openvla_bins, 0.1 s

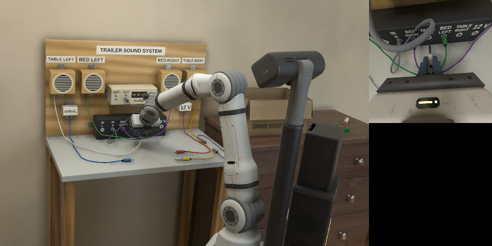R -189 37 1886, -35 45 82, 91 -4 41, 12. Base. Camera 686, 9 -95 -31

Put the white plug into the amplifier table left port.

127 128 129 128 128 128 0 128 128 128
